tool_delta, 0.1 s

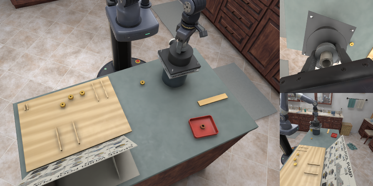R 224 688 722, 0 100 0, -59 0 -80, 53. Base. Camera 1782, 3 83 55, 100 -3 0

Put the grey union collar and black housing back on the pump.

R500500501500500500519 B500500500
